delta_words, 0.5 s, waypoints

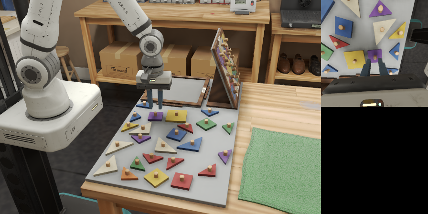R -41 542 906, 0 100 0, -99 0 16, 22. Base. Camera 1504, -2 52 85, 100 5 0

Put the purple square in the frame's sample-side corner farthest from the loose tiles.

R left 2 down 25 near 2 tipaway 0 B500500500
